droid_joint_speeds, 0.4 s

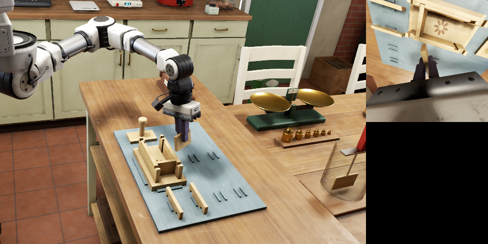R joints -36 98 87 114 86 81 80, 677 -199 132, 10 -14 -98, -35 92 -17, 9. Torso joints 627. Base. Camera 139 -1009 748, 48 72 -50, 87 -49 12

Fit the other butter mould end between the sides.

[-0.64, -0.19, -0.14, 0.46, -0.13, -0.01, 1.16, 1.00, 0.000, 0.000, 0.000, 0.000]
